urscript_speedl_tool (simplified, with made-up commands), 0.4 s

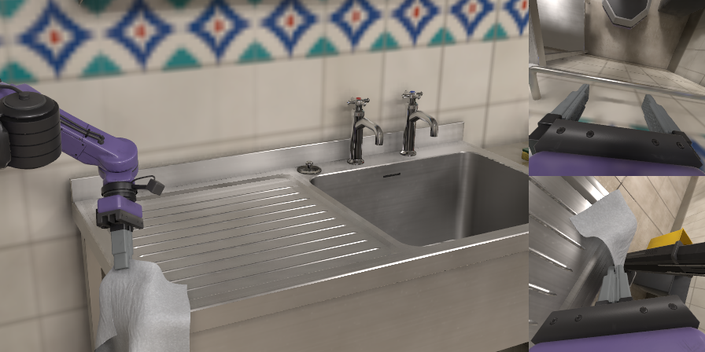R -267 635 1252, 11 79 -61, -32 -55 -77, 2. L -789 332 1419, 0 100 0, -90 0 -43, 94. Camera 683, 0 34 94, 100 0 0

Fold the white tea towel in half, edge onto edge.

right: speedl(in_tool([-0.008, 0.003, -0.003, -0.11, 0.07, 0.67]), a=5)
right: rq_move(245)
left: speedl(in_tool([0.000, 0.000, 0.000, 0.00, 0.00, 0.00]), a=5)
left: rq_move(0)
